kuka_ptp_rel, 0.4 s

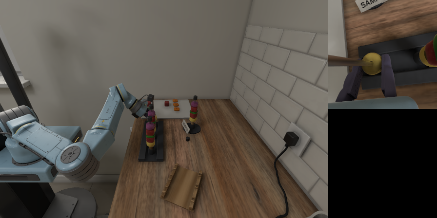R joints 36 92 106 121 89 -119 116, 616 97 68, 74 0 -67, 0 -100 0, 31. Torso joints 500. Camera 668 -561 503, 0 87 -50, 100 0 1

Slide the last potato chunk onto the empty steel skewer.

PTP_REL {A1 0.01, A2 0.03, A3 0.00, A4 0.04, A5 -0.05, A6 0.02, A7 0.04}
GRIP(44.4)
